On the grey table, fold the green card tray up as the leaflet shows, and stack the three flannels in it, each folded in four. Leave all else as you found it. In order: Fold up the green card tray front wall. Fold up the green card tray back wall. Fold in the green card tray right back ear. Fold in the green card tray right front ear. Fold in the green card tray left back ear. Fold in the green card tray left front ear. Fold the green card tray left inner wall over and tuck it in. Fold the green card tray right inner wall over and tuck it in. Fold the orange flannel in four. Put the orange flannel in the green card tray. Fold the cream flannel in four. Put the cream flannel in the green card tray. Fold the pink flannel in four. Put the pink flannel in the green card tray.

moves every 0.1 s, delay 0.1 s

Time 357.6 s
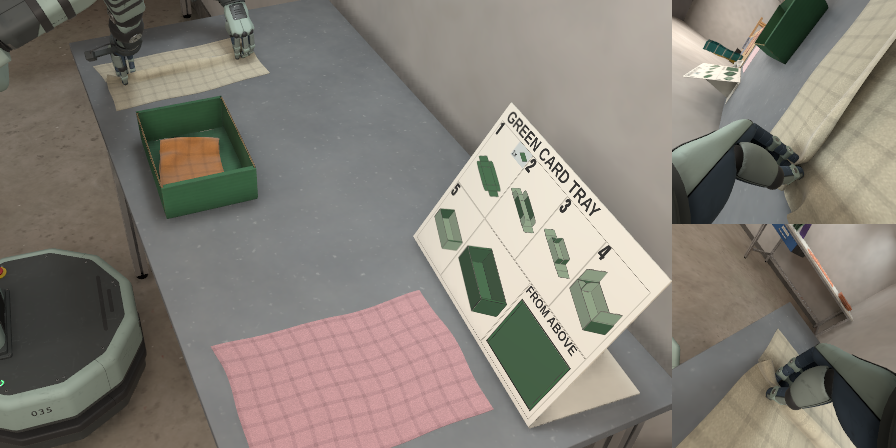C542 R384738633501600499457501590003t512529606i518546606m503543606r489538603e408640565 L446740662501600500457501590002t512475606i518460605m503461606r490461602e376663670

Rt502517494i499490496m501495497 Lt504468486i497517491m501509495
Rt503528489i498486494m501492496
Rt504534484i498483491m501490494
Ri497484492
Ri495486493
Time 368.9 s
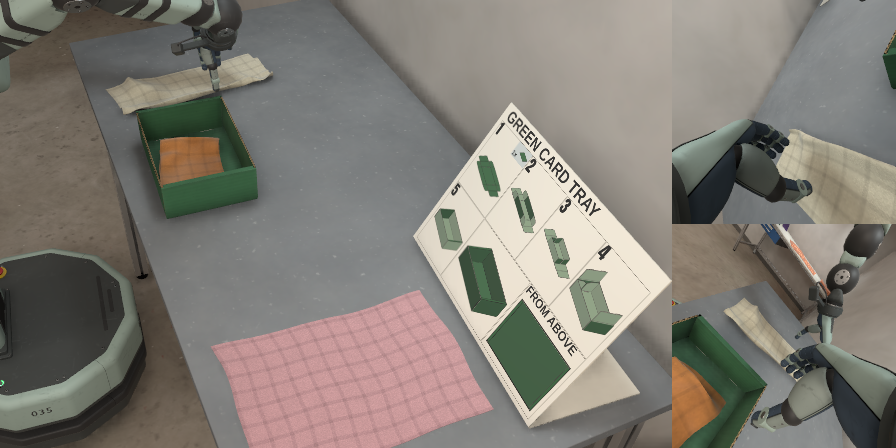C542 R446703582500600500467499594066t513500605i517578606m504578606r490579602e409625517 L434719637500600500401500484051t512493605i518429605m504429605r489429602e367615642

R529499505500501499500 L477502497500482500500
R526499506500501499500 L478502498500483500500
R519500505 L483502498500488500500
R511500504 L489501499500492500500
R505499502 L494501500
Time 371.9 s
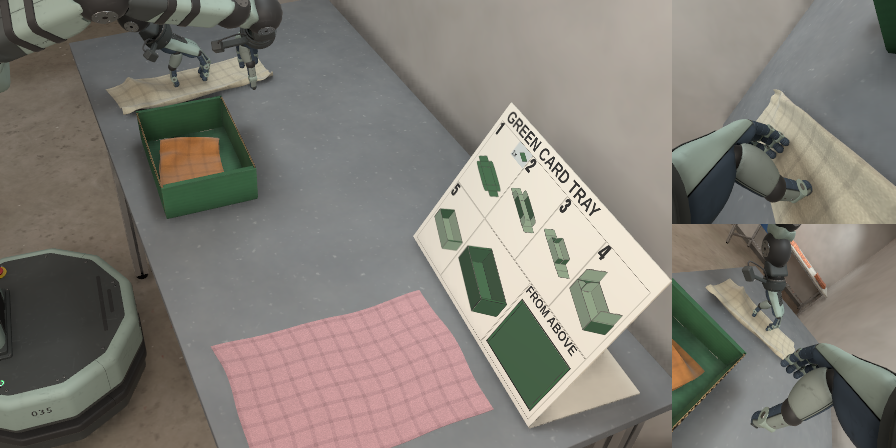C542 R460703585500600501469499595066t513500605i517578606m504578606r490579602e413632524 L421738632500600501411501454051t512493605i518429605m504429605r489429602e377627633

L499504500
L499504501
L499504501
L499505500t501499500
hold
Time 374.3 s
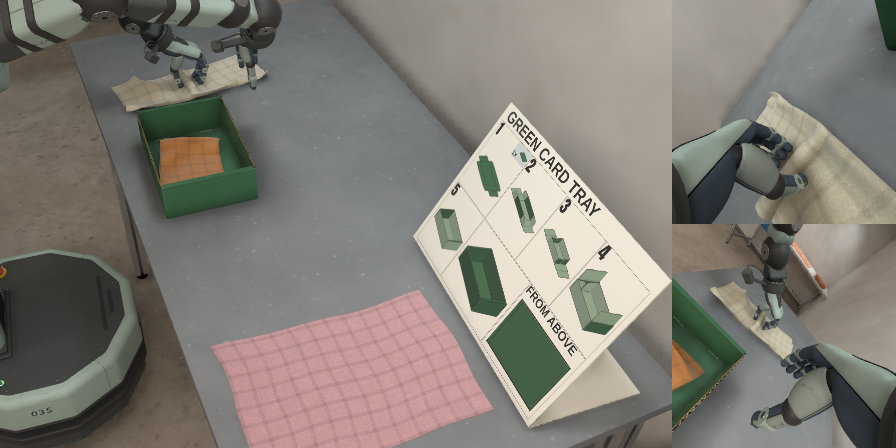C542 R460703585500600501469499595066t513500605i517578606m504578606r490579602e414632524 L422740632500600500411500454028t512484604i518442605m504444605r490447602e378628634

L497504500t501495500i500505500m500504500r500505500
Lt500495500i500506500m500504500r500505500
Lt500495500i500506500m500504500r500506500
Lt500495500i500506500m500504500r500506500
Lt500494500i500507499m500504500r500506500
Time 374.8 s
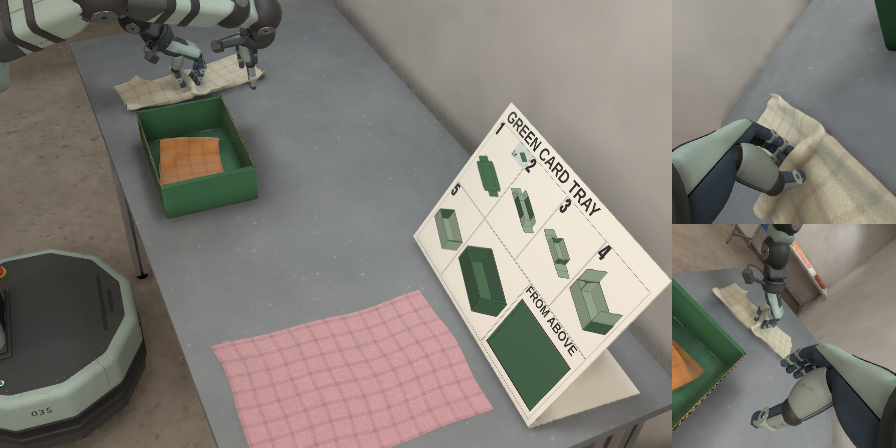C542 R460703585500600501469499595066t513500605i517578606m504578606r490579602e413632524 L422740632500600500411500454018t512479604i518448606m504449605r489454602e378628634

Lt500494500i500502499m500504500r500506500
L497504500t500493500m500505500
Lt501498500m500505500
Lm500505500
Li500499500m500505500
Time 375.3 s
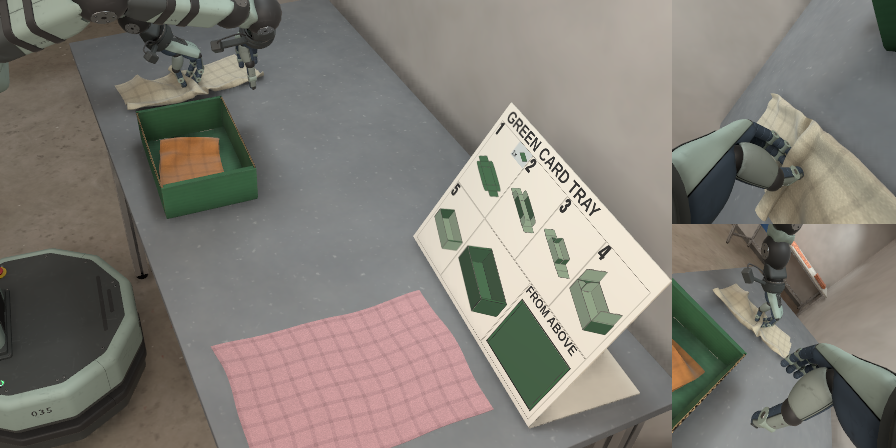C542 R460703584500600501469499595066t513500605i517578606m504578606r490579602e414632524 L421740632499600500411500454010t512475605i518451605m504456605r489462603e378628634

Lm500505500
Lt501490498i500502500m500502499r500497500
Lt502477493i499509497m500504497
Lt504466485i499516493m501508495
L499503501t504467482i499517492m501509494
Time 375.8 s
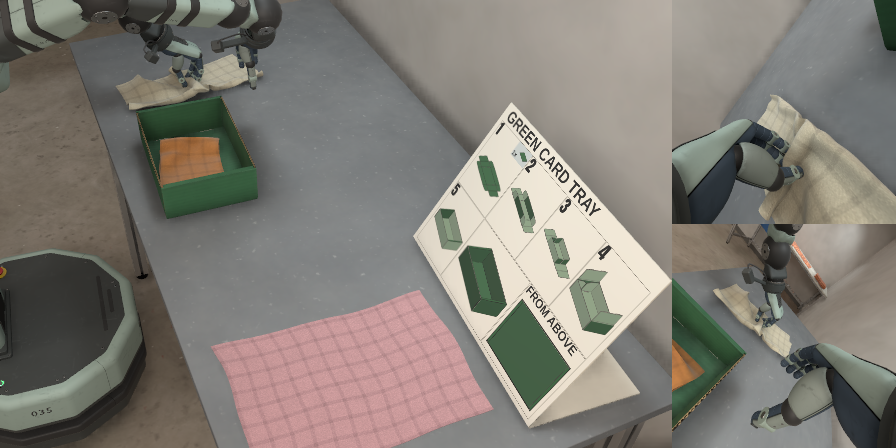C542 R460703585500600501469499595066t513500605i517578606m504578606r490579602e413632524 L421740632499600500411499454000t513469604i517454604m504459605r489460602e378628634

Lr500501500
Lt503470483i499515493
Li499516492m502509495
Lt503470484r500501500
Li500517492
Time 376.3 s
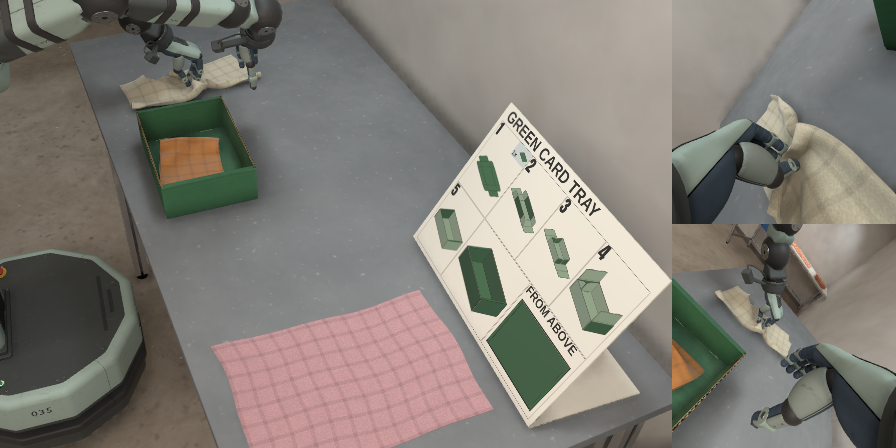C542 R460703585500600501469499595066t513500605i517578606m504578606r490579602e413632524 L422740632499600500411500454000t514467603i516454604m502460604r489460603e378628634

L498502500m502509496
L498501500t502470483r500501500
L499499500
L499496500m501510495
L499492500
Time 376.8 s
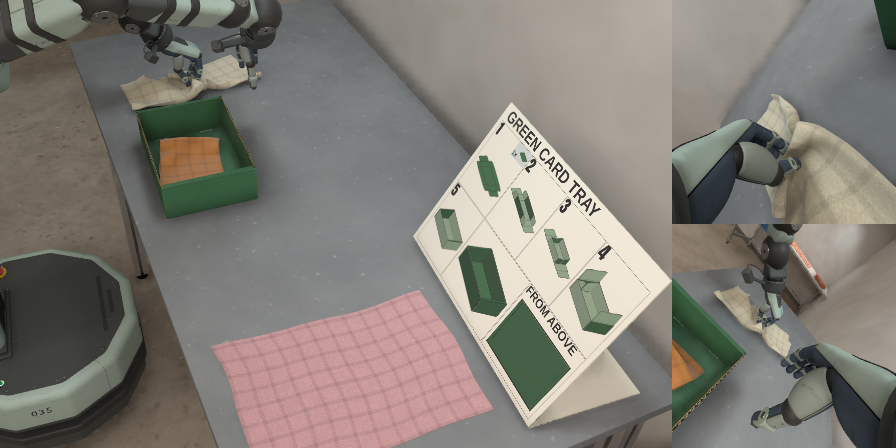C542 R460703585500600501469499595066t513500605i517578606m504578606r490579602e413632524 L421740632499600500411499454000t516466603i518454605m504460605r489462603e377627634

L498488500i498518491
L498485500t502470483
L498483501i498519491m502509495
L499480501
L499477500500501500500
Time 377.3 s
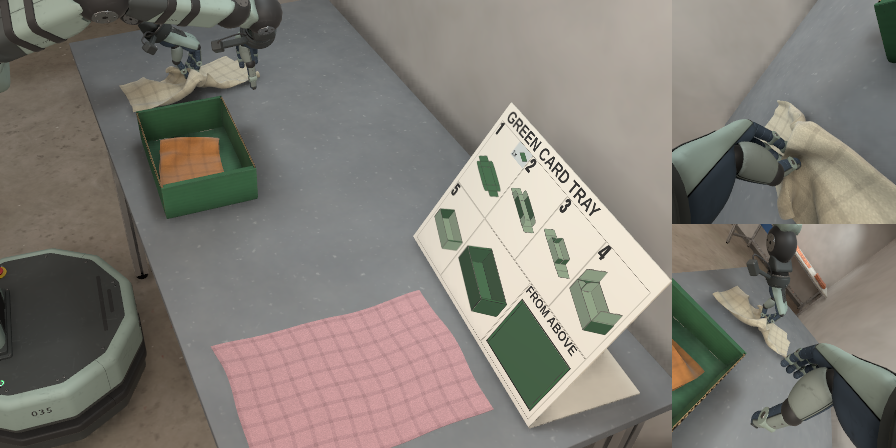C542 R460703585500600501469499595066t513500605i517578606m504578606r490579602e413632524 L421732632499600500411499454000t516466603i518453605m503461605r489462603e373621634

L498474500500502500500m501510494
L498473500500503500500i498520491
L498473501500503500500
L497473501500503500500
L497472500500503499500t501469482i498520490m501511494
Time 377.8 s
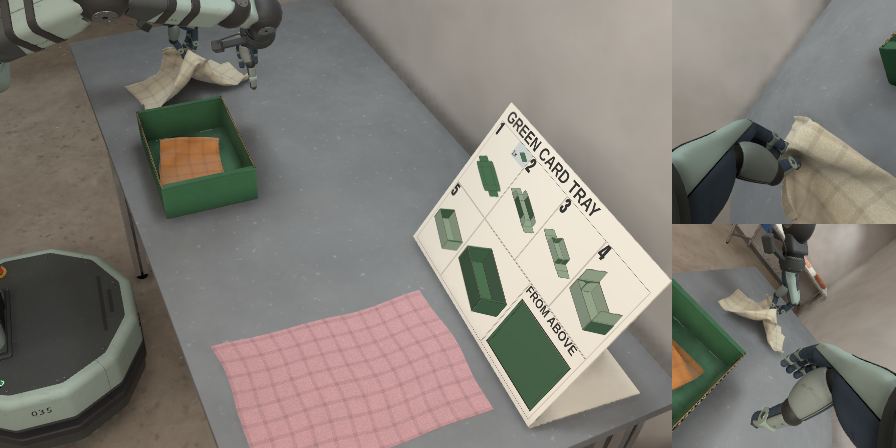C542 R460703585500600501469499595066t513500605i517578606m504578606r490579602e413632524 L421719632499600500409500458000t516466604i518454605m504461605r489462603e364611637

L497472500500505499500
L497473500500507500500
L496474499500511500500
L494476499500514500500
L493478499500515500500
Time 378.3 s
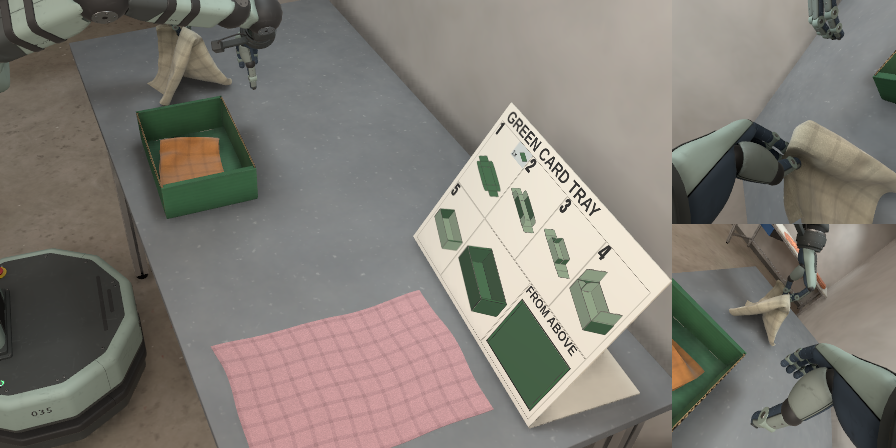C542 R460703585500600501469499595066t513500605i517578606m504578606r490579602e413632524 L420706631500600500405500469000t516466604i518454606m503462605r489462603e355604641

L493480499500516500500
L493483499500516500500
L492486499500515500500t501469482
L492490498500515500500i498521490
L493493498500516500500
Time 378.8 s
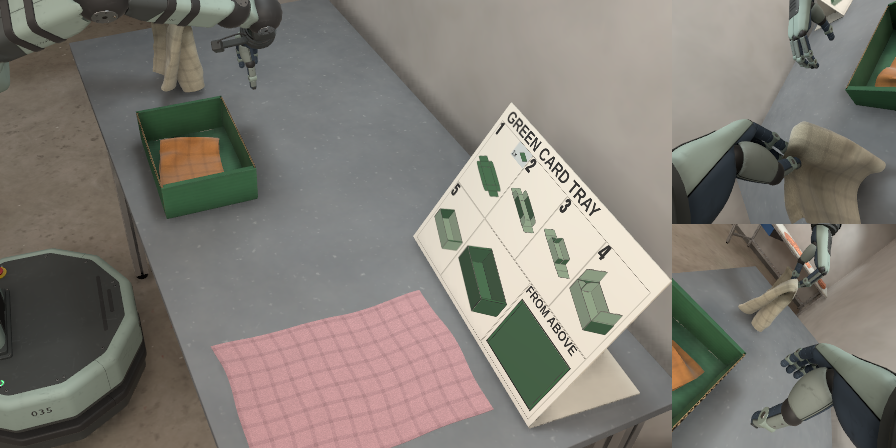C542 R460703585500600501469499595066t513500605i517578606m504578606r490579602e413632524 L416696631500600500400500499000t517466604i518453606m503462605r489462603e342600652

L493494498500516500500
L493494499500516500500
L492495498500516500500
L492495498500515500500
L492495498500515500500
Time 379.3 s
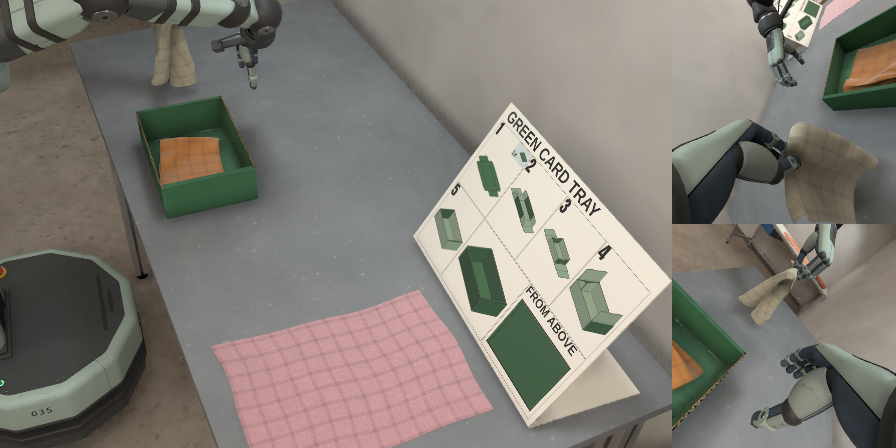C542 R460703585500600500469500595066t513500605i517578606m504578606r490579602e413632524 L413693629500600500404500529000t517465603i517453606m503462605r489462603e338601661

L493495498500516500500
L493496498500516500500
L492496498500515501500
L491497497500515501500
L492497497500516500500
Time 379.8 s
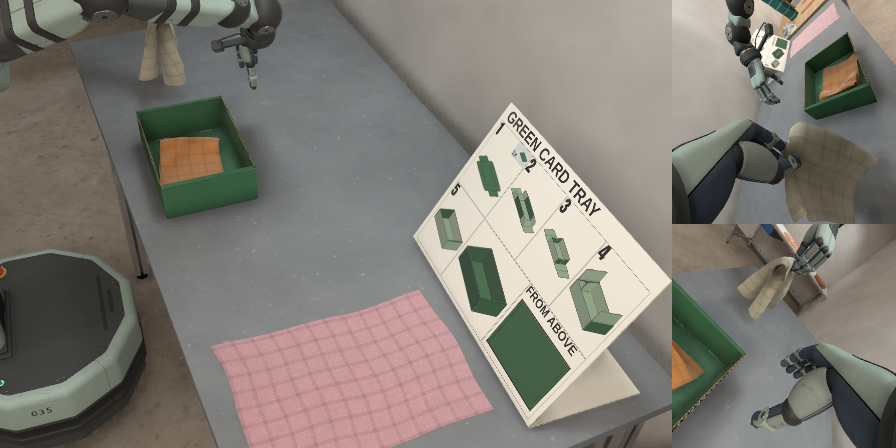C542 R460703585500600500469500595066t513500605i517578606m504578606r490579602e413632524 L409691628500600500416500554000t517465603i517453606m503462605r489462603e335603667

L492497497500516500500
L492497498500516500500
L491497498500515500500e501506508
L491498497500515500500i499522489e501506507
L492498497500515500500e503505504
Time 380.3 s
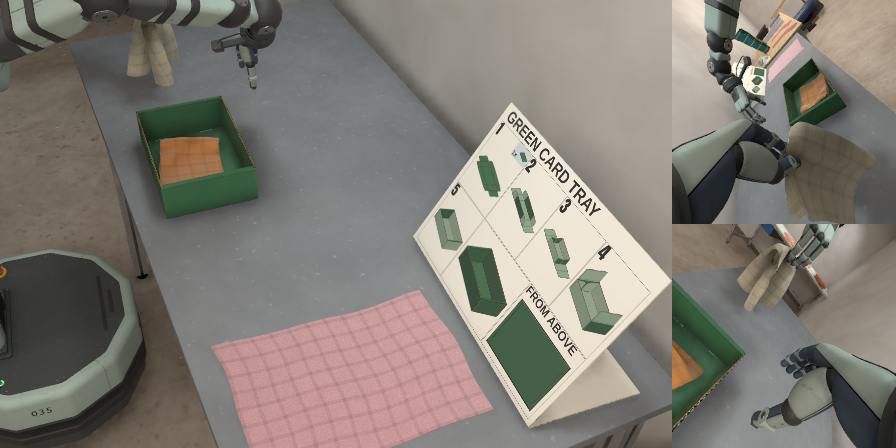C542 R460703585500600500469500595066t513500605i517578606m504578606r490579602e413632524 L406690627500600500435500576000t517465603i517453606m503462605r489462603e334605670

L492498498501515500500e504503503
L493498498500513500500
L493499497500511500500
L494500498500510500500
L495499498500509500500
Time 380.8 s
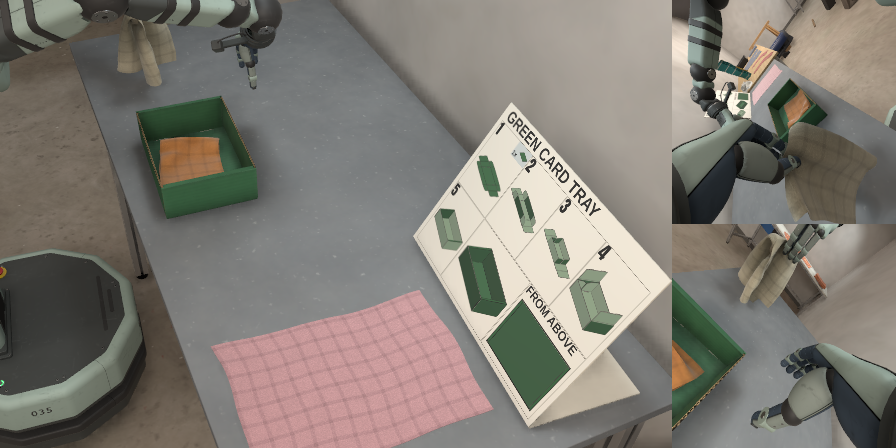C542 R460703585500600500469500595066t513500605i517578606m504578606r490579602e413632524 L402689626500600500455500590000t517464603i517453606m503462605r489462603e335606672

L496499499500506500500
L496499499500504500500
L496500499500503500500
L498500499500502500500
hold
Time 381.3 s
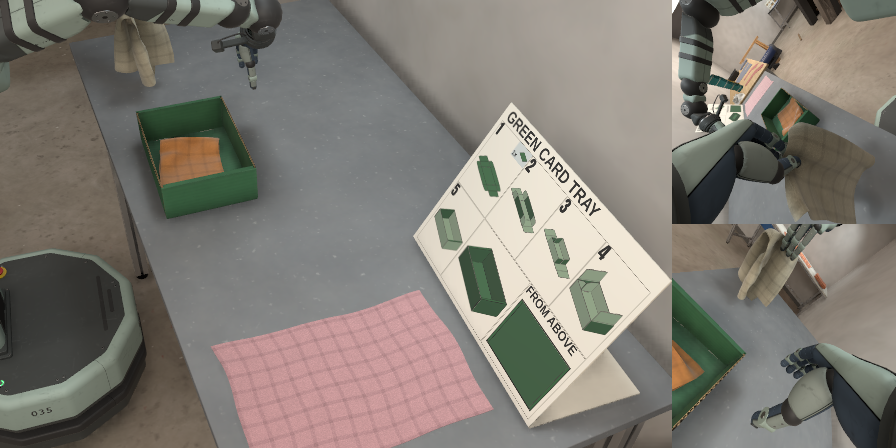C542 R460703585500600500469500595066t513500605i517578606m504578606r490579602e413632524 L401689625500600500464500593000t517464603i517453606m503463605r489462603e335607672

L499499500
hold
hold
hold
hold
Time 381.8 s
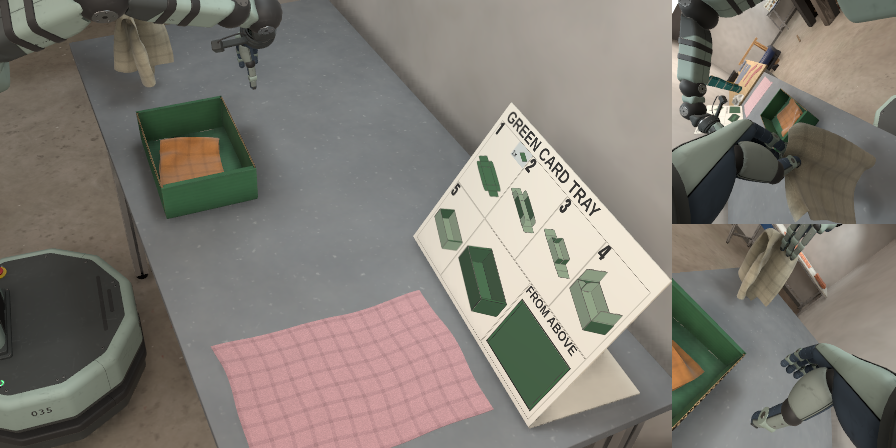C542 R460703585500600500469500595066t513500605i517578606m504578606r490579602e413632524 L401689625500600500465500593000t517464603i517453606m503463605r489462603e335607672

hold
hold
hold
hold
hold
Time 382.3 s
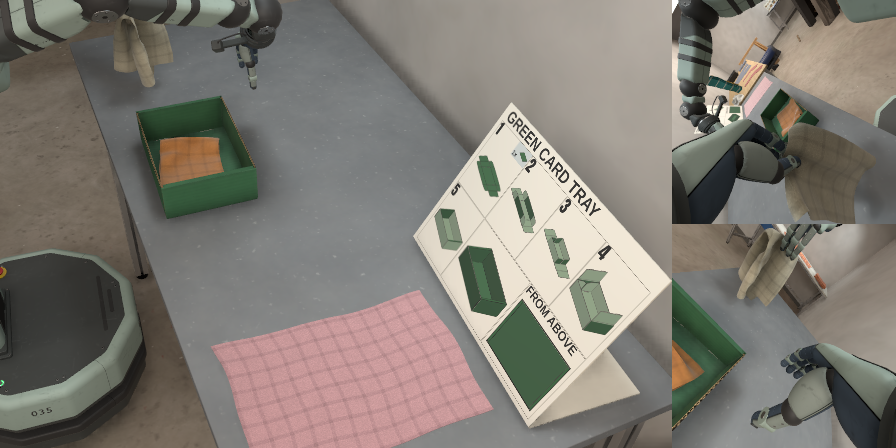C542 R460703585500600500469500595066t513500605i517578606m504578606r490579602e413632524 L401689625500600500464500593000t517464603i517453606m503463605r489462603e335607672

hold
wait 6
L499498499500502500500
L499495498500504500500
L499491496501506500500
L500487494501508500500
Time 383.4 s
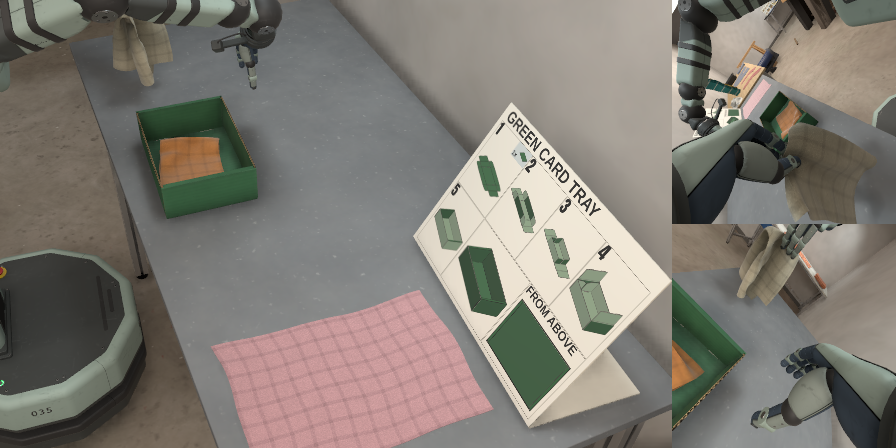C542 R460703585500600500469500595066t513500605i517578606m504578606r490579602e413632524 L401688625500600500469500595000t517464603i517453606m503463605r489462603e336606671

L500484493500511500500
L500482493500513500500
L500480492500514500500
L500480492500513500500
L500481492500513500500
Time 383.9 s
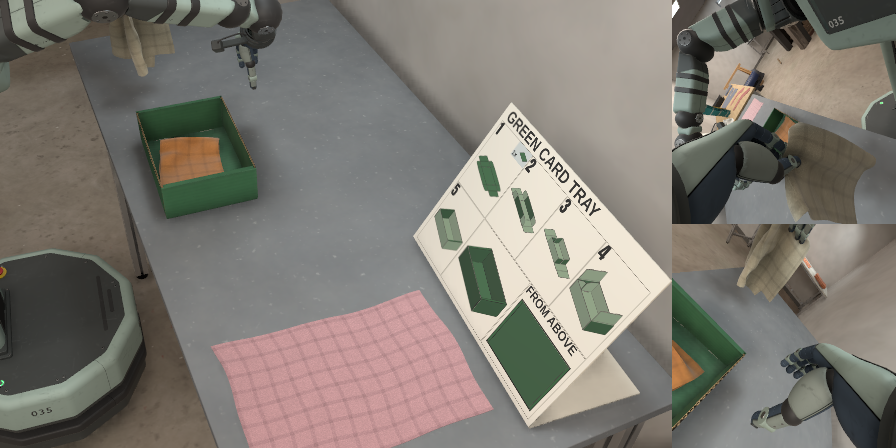C542 R460703585500600500469500595066t513500605i517578606m504578606r490579602e413632524 L402678621500600500491500600000t517464603i517453606m503463605r489462603e337605668

L500481492500513500500
L499483493500512501500
L499486494500510500500
L499490495500507500500
L499493497500504500500
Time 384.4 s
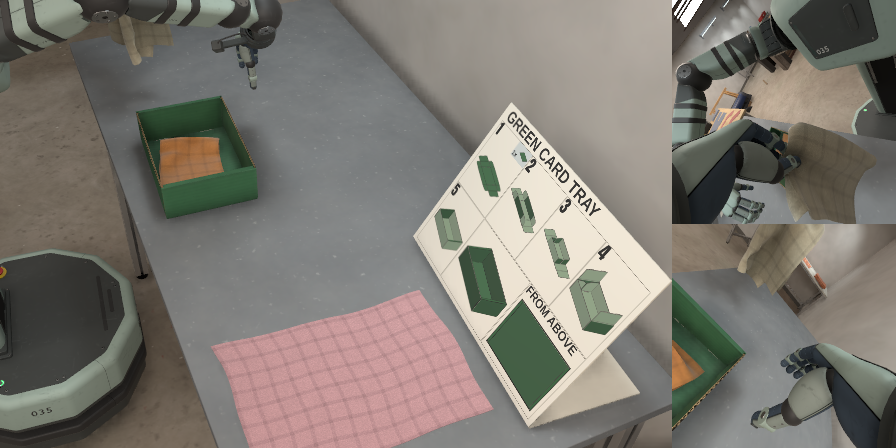C542 R460703585500600500469500595066t513500605i517578606m504578606r490579602e413632524 L402670617500600500511500599000t517464603i517453606m503463605r489462603e340605665

L499496499500502500500
hold
hold
hold
B500499500
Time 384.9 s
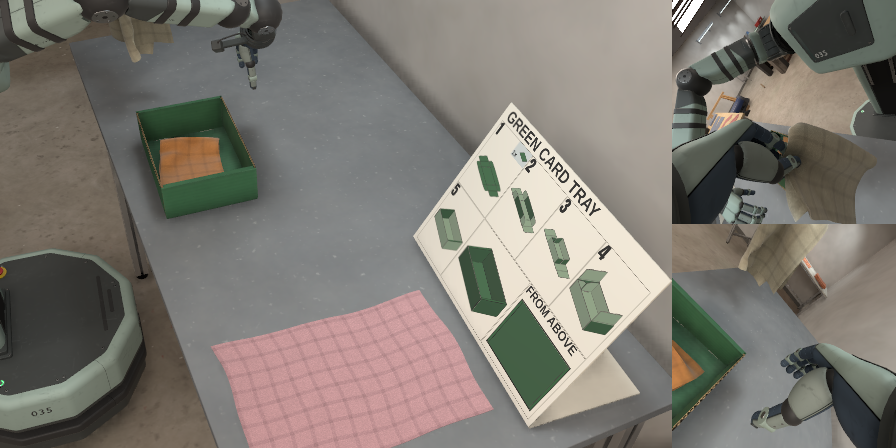C542 R460703585500600500469500595066t513500605i517578606m504578606r490579602e413632524 L402669617500600500513500599000t517464603i517453606m503463605r489462603e341605665

B501494500
B502486500
B502478500
B503470500
B504463500
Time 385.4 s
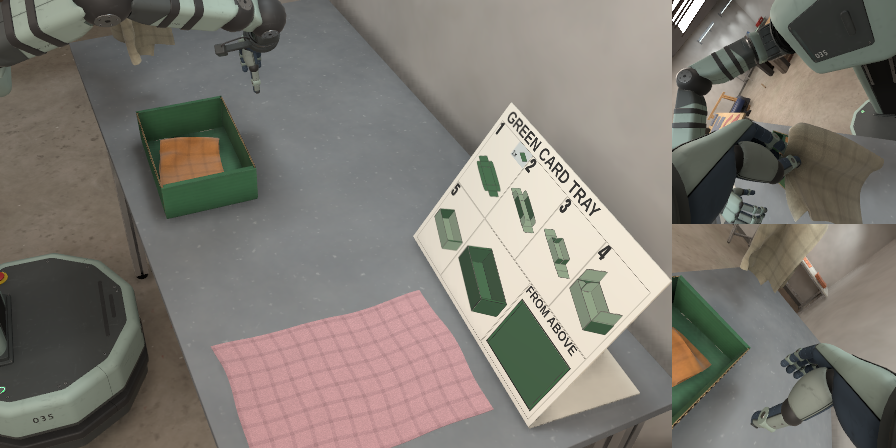C542 R464703578500600500469500595066t513500605i517578606m504578606r490579602e417632516 L406669610500600500513500599000t517464603i517453606m503463605r489462603e345605657

B505456500
B505450500
B506445501
B507440501
B507436500
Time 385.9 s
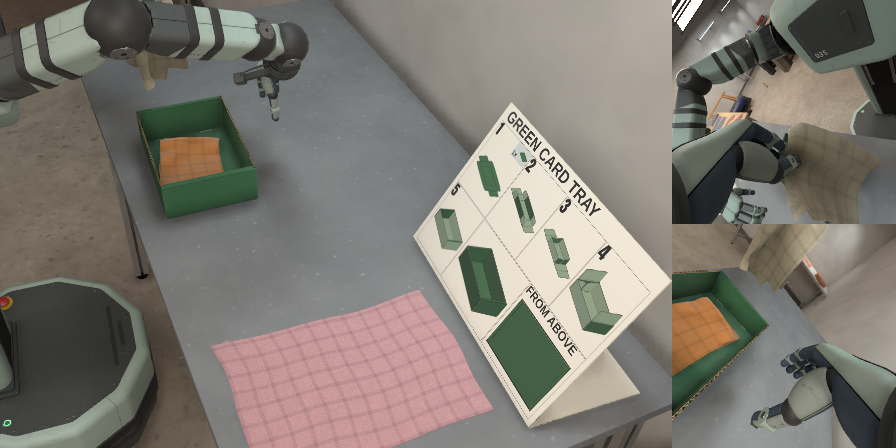C542 R474703556500600500469500595066t513500605i517578606m504578606r490579602e426632498 L416669588500600500512500599000t517464603i517453606m503463605r489462603e353605639

B507434500
B507432500
B507431500
B507431500
B507433500
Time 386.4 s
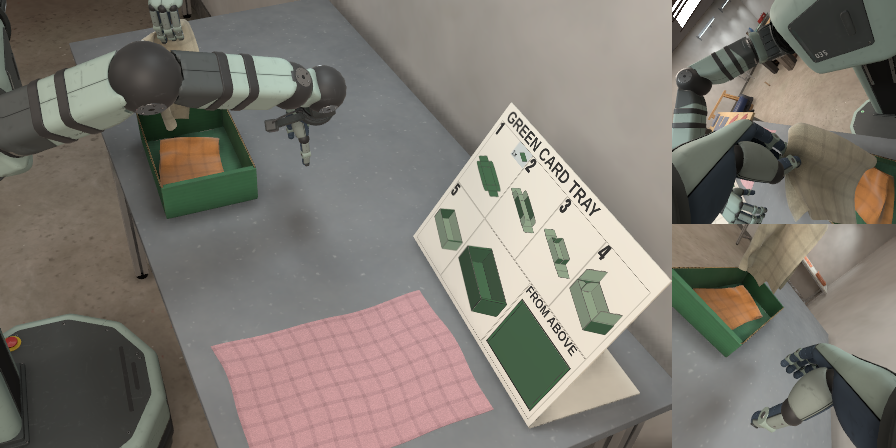C542 R490703519500600500469500595066t513500605i517578606m504578606r490579602e444632458 L432669552500600500512500599000t517464603i517453606m503463605r489462603e371605599

B507436500
B507438500
B507442500
B506448500
B505454500
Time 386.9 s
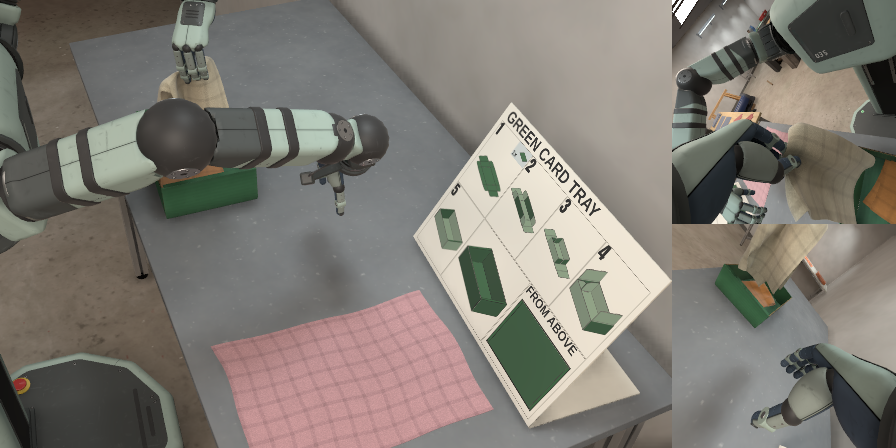C542 R504703490500600501469499595066t513500605i517578606m504578606r490579602e457632429 L446669522500600501512499599000t517464603i517453606m503463605r489462603e384605570

B504460500
B503467501
B503474501
B502482500
B501491500
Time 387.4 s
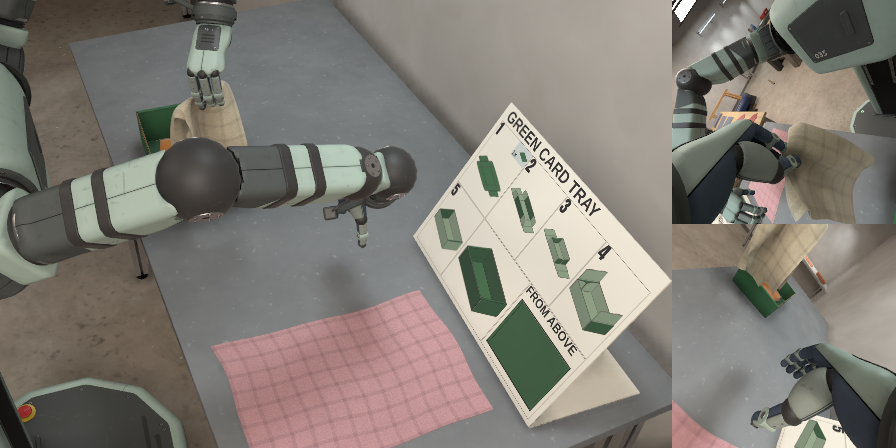C542 R511703475500600501469499595066t513500605i517578606m504578606r490579602e464632415 L453669507500600501512499599000t517464603i517453606m503463605r489462603e391605555

hold
hold
hold
hold
hold
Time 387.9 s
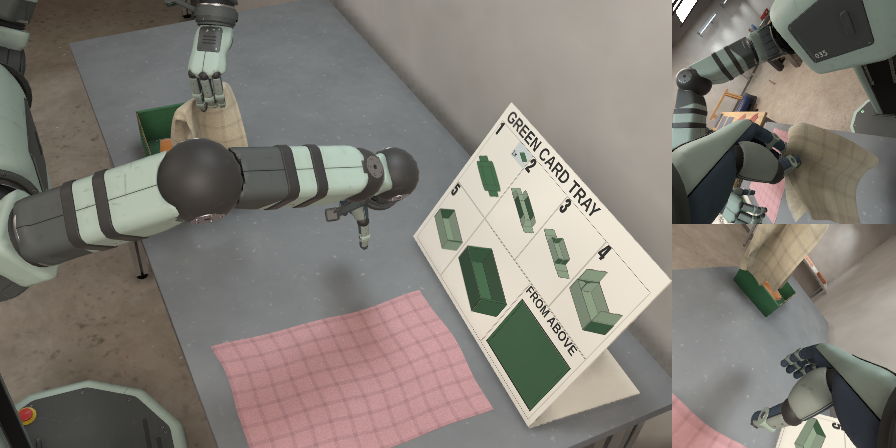C542 R511703475500600500469500595066t513500605i517578606m504578606r490579602e465632414 L453669507500600500512500599000t517464603i517453606m503463605r489462603e391605555

hold
hold
hold
hold
hold
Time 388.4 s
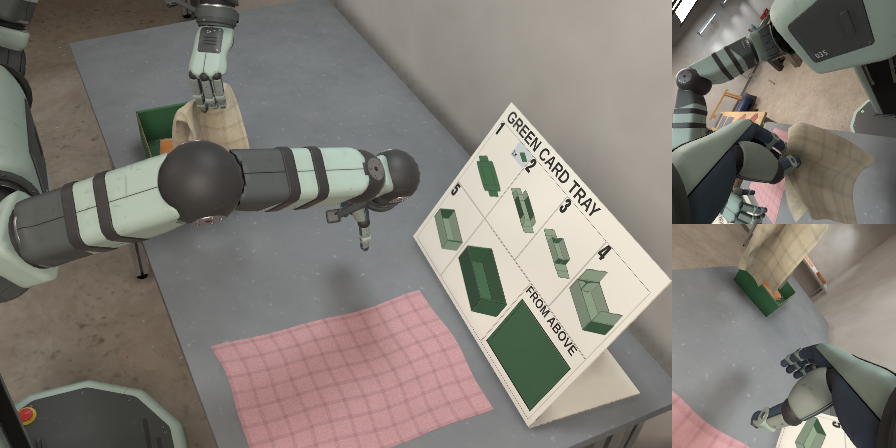C542 R511703475500600500469500595066t513500605i517578606m504578606r490579602e465632414 L453669507500600500512500599000t517464603i517453606m503463605r489462603e391605555

hold
hold
hold
hold
hold
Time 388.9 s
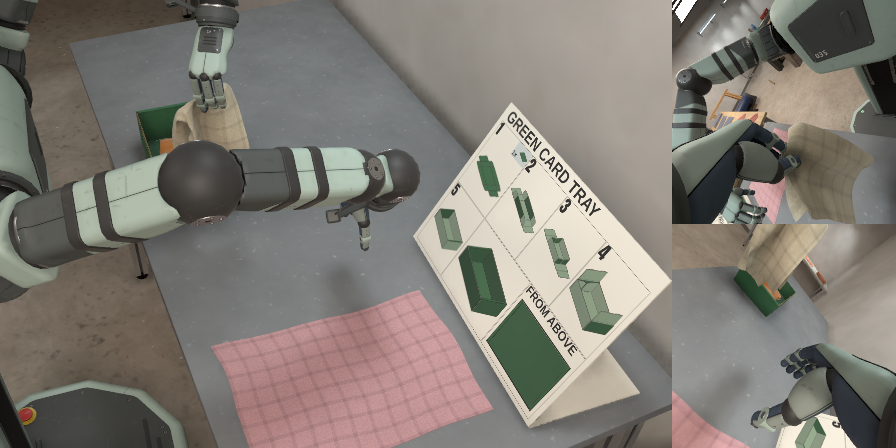C542 R511703475500600500469500595066t513500605i517578606m504578606r490579602e465632414 L453669507500600500512500599000t517464603i517453606m503463605r489462603e391605555

hold
hold
hold
hold
hold
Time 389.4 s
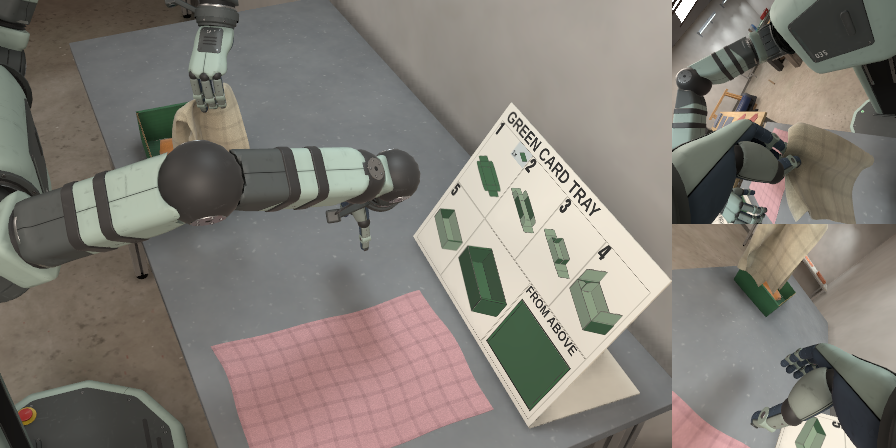C542 R511703475500600500469500595066t513500605i517578606m504578606r490579602e465632414 L453669507500600500512500599000t517464603i517453606m503463605r489462603e391605555

hold
hold
hold
hold
hold
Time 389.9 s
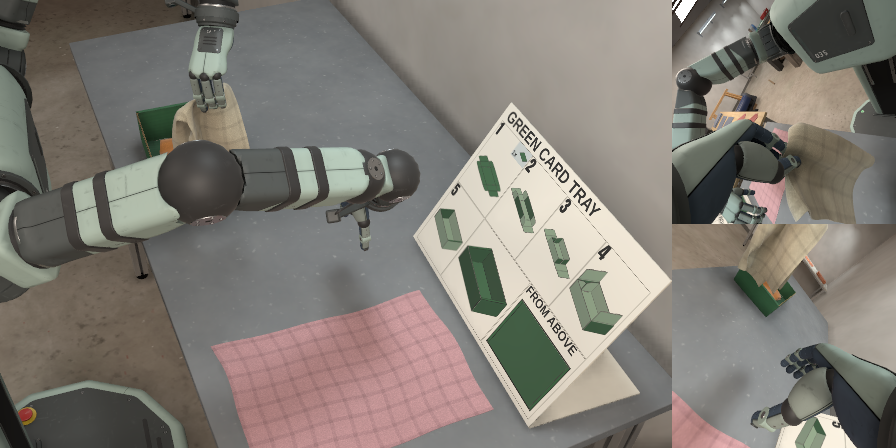C542 R511703475500600500469500595066t513500605i517578606m504578606r490579602e465632414 L453669507500600500512500599000t517464603i517453606m503463605r489462603e391605555

hold
hold
hold
hold
hold
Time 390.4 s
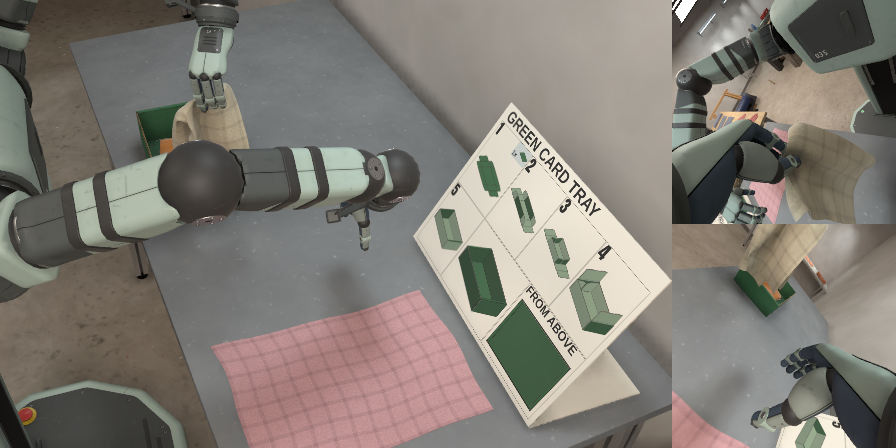C542 R511703475500600500469500595066t513500605i517578606m504578606r490579602e465632414 L453669507500600500512500599000t517464603i517453606m503463605r489462603e391605555

hold
hold
hold
R499500498 L499501500
R500500495 L499503500
R502500490 L498507500
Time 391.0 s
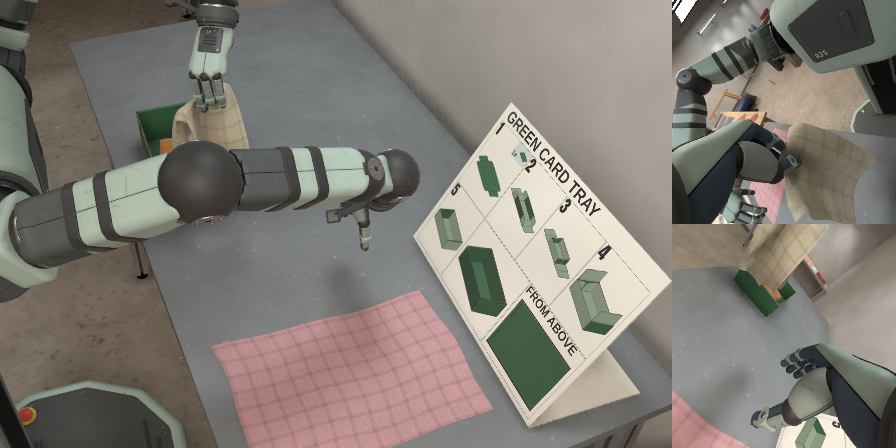C542 R511703474500600500469500595066t513500605i517578606m504578606r490579602e465632414 L453670507500600500512500599000t517464603i517453606m503463605r489462603e392605555

R504501486 L498510500
R505502481 L498513500
R506502477 L498516501
R508502474 L497520502
R508503474 L497522502
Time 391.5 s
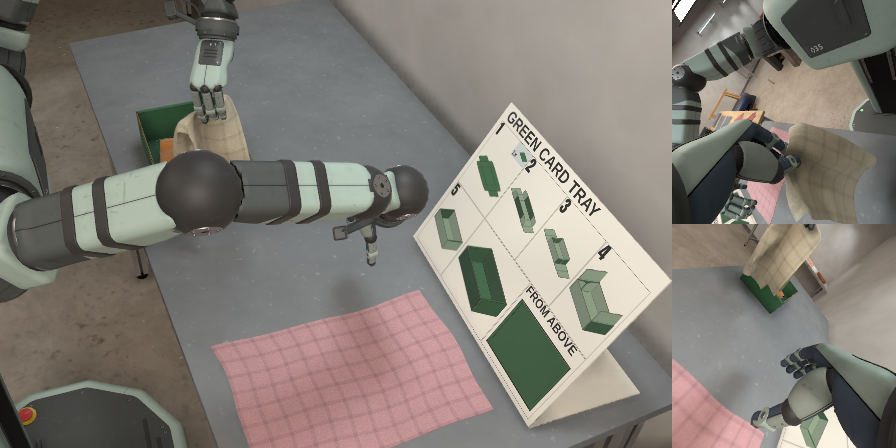C542 R514704465500600501469499595066t513500605i517578606m504578606r490579602e465633409 L453677507500600500512500599000t517464603i517453606m503463605r489462603e393606555

R508503473 L496524504500501500500
R508503473499500500500 L496523506
R508503473 L495521510
R507503474 L493518514
R507502475 L492514518
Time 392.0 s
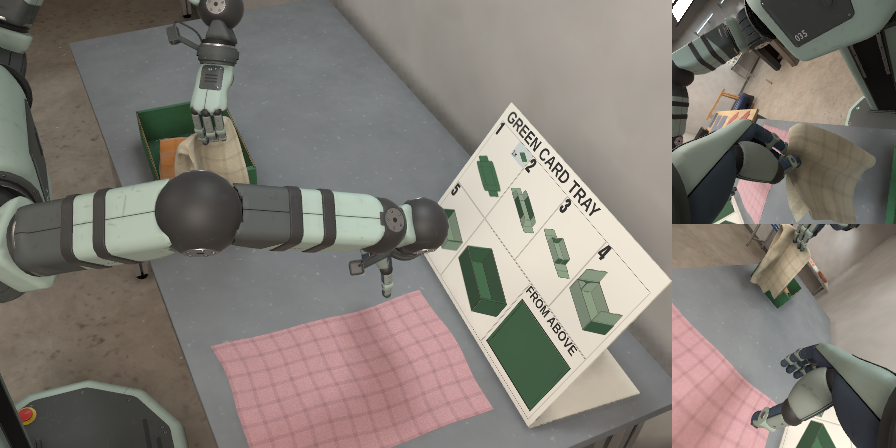C542 R519706451500600500469500595066t513500605i517578606m504578606r490579602e465636404 L451689511500600500513500599000t517464603i517453606m503463605r489462603e396608556

R507502476 L492511521
R506502480 L491508522
R504502484 L490506523
R502501489 L491505523
R501499493 L491505523
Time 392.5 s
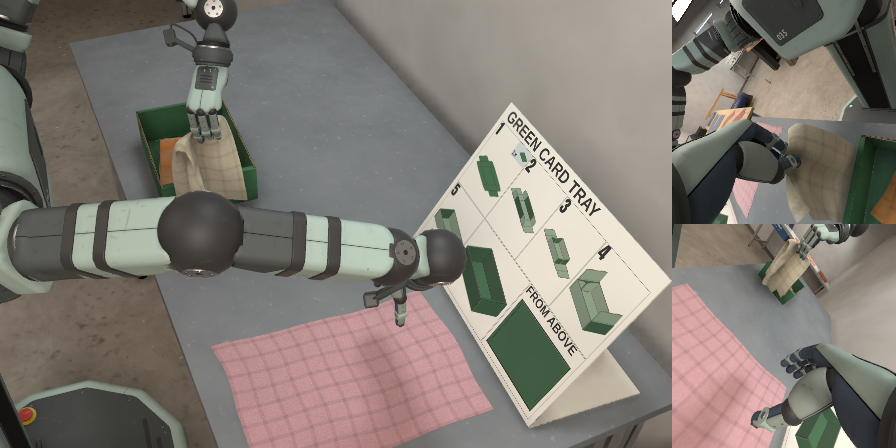C542 R523708440500600500469500595066t513500605i517578606m504578606r490579602e466640401 L447694522500600500513500599000t517464603i517453606m503463605r489462603e392608559

L490506523
L490508522
L491509522
L492510521
L492510521
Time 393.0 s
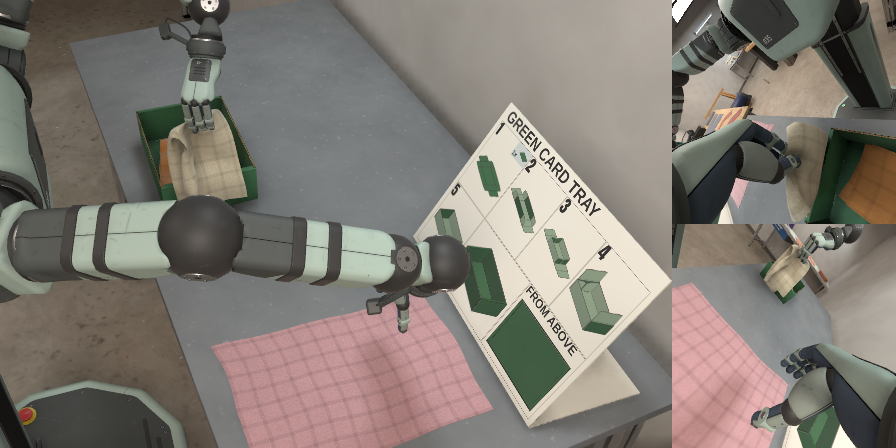C542 R524708439500600500469500595066t513500605i517578606m504578606r490579602e466640401 L442698533500600500513500599000t517464603i517453606m503463605r489462603e389609562

R498500500 L492511520
L492512520
L492514520
L492514519e503508508
L492515518
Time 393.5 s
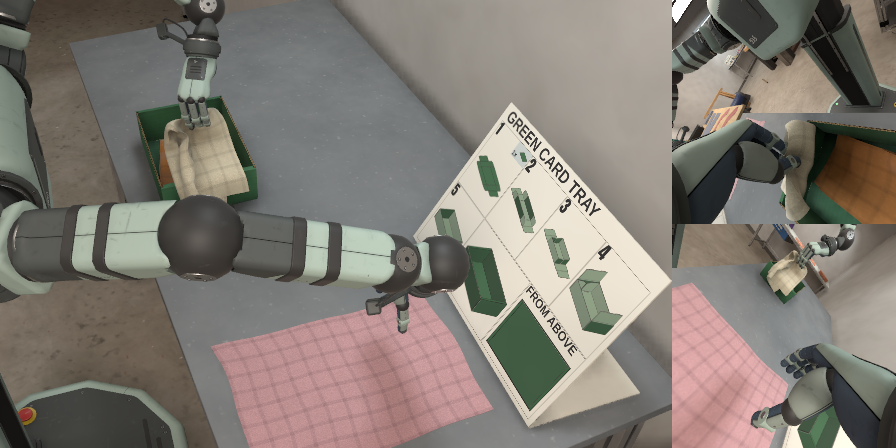C542 R523708439500600500469500595066t513500605i517578606m504578606r490579602e466640401 L438705544500600500513500599000t517464603i517453606m503463605r489462603e390611565

L492515517
L493516517
L493516517
L493516517499500500500
L493517517498500500500
